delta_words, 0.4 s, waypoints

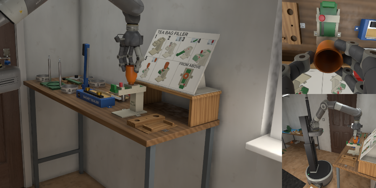R -39 240 1524, 0 100 1, -64 -1 77, 53, tips 0 -40 176, 30 19 178, 0 36 178, -30 21 178. Base. Camera 474, 1 24 97, 100 -3 0

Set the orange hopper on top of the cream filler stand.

R left 1 down 11 away 1 tipaway 0 close 14t500514497i500493498m500494499r500492498 B500500500
